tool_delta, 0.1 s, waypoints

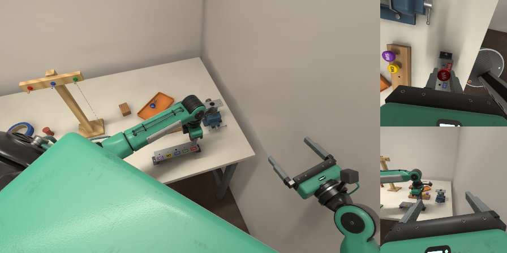R 287 512 281, -37 16 92, 89 -23 40, 110. L 10 756 479, 0 100 0, 31 0 -95, 29. Camera 853, 0 81 58, 100 0 0

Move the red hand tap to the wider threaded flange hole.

R500500500500500500500 L500500480500499501471
